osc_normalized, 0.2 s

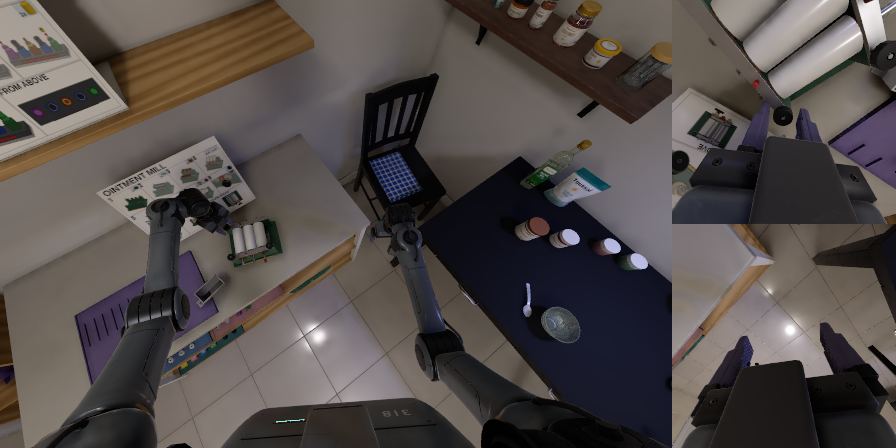R 468 -208 97, 0 0 -100, 0 -100 0, 94. L 545 405 106, 0 1 -100, -85 52 0, 38. Base. Camera 216 -3 921, 36 -2 -93, -6 -100 0

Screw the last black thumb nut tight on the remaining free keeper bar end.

[0.000, 0.000, 0.000, 0.000, 0.000, 0.000, -1.00, -0.003, 0.001, 0.047, 0.000, 0.000, 0.000, 0.18, 0.000, 0.000, 0.000]
